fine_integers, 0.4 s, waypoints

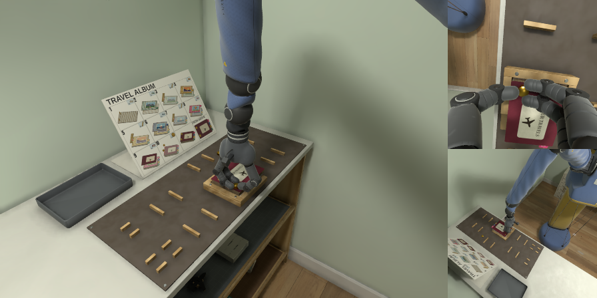R 525 -682 42, 0 0 -100, 96 -27 0, 6, tips 0 -17 158, 15 12 160, -15 10 160. Base. Camera 358 16 633, 24 -81 -53, -96 -29 0
52525,-68154,4197,24953,19010,-11,559,0,-1715,15770,1517,1210,16010,-1517,978,15964,0,0,0

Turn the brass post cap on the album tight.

52497,-68274,4321,23815,20450,9,398,0,-1717,15776,1517,1165,16015,-1517,981,15966,0,-3,-1
